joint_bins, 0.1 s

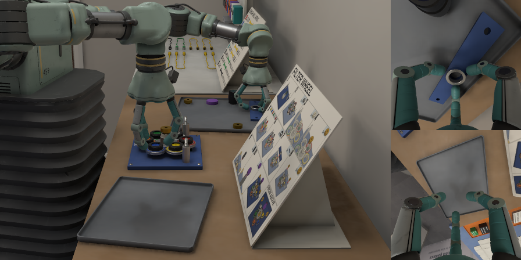R joints 120 54 -116 109 -105 101 -114, 457 -300 158, 0 0 -100, 69 -73 0, 46, tips 0 -31 146, 27 16 147, -27 15 146. L joints 88 40 -101 49 -111 95 47, 618 423 12, 0 0 -100, 39 92 0, 44, tips 0 30 133, 26 -15 133, -26 -15 132. Torso joints 335. Base. Camera 753 -1381 573, -17 93 -33, 98 19 1

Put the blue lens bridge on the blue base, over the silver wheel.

128 128 128 128 128 128 128 82 128 128 128 128 128 128 128 128 128 128 128 128 129 128 128 128 80 128 128 128 128 128 128 128 128 128 128 128 128 128
